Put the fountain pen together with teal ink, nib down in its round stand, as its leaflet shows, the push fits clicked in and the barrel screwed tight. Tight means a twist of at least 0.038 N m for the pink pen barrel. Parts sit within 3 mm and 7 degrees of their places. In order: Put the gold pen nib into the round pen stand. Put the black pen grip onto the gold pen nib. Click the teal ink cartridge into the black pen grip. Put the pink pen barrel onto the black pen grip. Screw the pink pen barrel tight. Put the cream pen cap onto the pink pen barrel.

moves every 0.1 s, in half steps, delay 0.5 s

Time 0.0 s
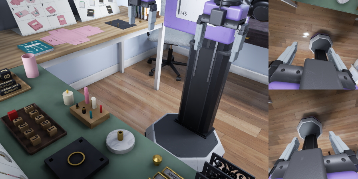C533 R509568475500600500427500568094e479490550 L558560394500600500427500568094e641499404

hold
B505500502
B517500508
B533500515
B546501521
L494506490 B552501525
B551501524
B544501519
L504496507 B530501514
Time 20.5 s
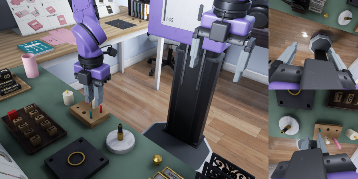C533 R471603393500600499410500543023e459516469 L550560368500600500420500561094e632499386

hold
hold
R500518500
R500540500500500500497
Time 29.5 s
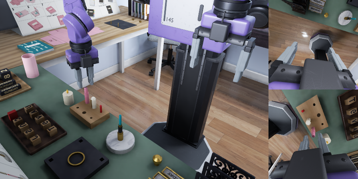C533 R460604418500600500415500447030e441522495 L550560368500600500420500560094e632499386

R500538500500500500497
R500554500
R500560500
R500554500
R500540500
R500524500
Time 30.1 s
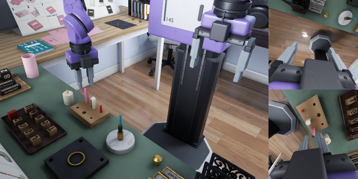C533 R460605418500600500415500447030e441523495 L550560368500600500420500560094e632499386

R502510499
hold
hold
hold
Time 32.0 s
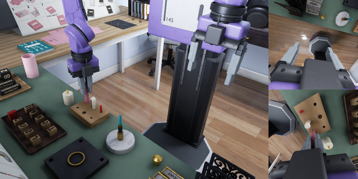C533 R460608418500600500418500443014e441524495 L546565369492600495425498566075e633502385

R525432467502450499500e512488472 L443562521479530535492
R535450452500450500500 L443562521479530535500
R546466439500452500500 L443562521479530535492e494548478
R554482430500452500500 L443560521479532535500
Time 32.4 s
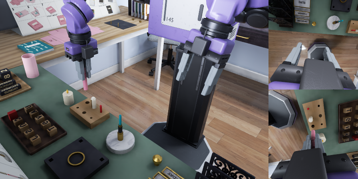C533 R460592417500600499434499425014e442519497 L537575371475596487437494577060e634507382

R561492421500452500500 L444560523481532534492
R565498416498450501500 L442560524481532534500
R566498414498450501500e545518414 L441564525481530534496
R566500414498450501500 L433570520483526531500
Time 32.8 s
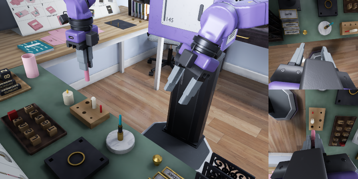C533 R465583411500600500457500410014e444517491 L528585374455587481452494587044e633514378

R567500413497452499500 L428574511486520524500
R567500413497452499500 L433566504491514517500
R566502414497452499500 L444552500
R561506421498452501500e568534426 L467532498
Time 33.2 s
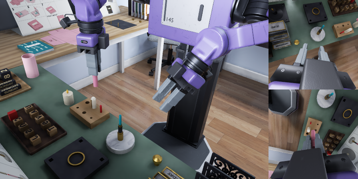C533 R474582400500600501480501402014e449517481 L520593377439577481466496594032e631519376

R553512432498454501500 L483516498
R537522451498462501500
R521528472498468501500
R506524487498454501500
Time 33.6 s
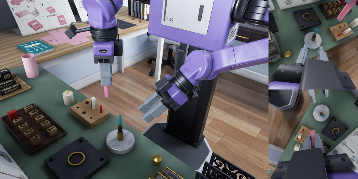C533 R486582384500600500511500401014e461521464 L508605378428567483477500597032e621531370

R501514495499434498500
R500506500499404498500e493528500
R500500500500384500500
R500500500498370501500
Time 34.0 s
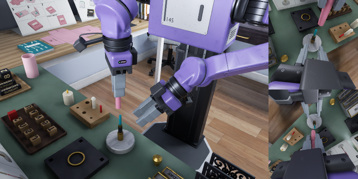C533 R493584376500600500531500405014e469526457 L506607378427567483478500597032e619533370

R500500500498366501500e497534495
R500500500500364500500
R498500501500364500500
R498500501500362500500e498532501
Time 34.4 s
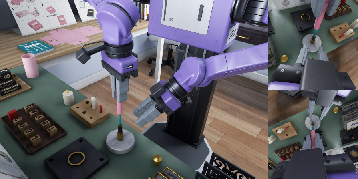C533 R493586375500600500565500424014e470529455 L506607378427567483478500597032e619533370

R500500500500364500500
R500500500498378501500
R500500500498398501500e502528499
R500500500500432500500
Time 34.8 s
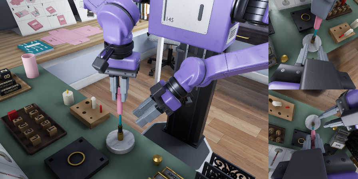C533 R493586375500600500599500488014e469534455 L506607378427567483478500597032e619533370

hold
hold
hold
hold
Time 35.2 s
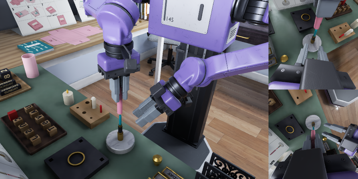C533 R493586375500600500578500563014e469540455 L506607378427567483478500597032e619533370

hold
R501510502 L486512496
R500522504 L471524494
R499536503 L456538491
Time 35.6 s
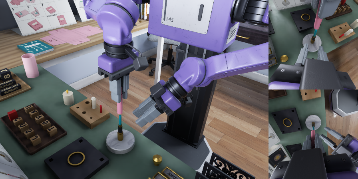C533 R493586375500600500567500574014e469541454 L506607378427567483478500597032e619533370

R498544501500498500500 L449542488
R500546500 L450540490
R500542500 L461534492
R501530502 L475522496500500500500
hold
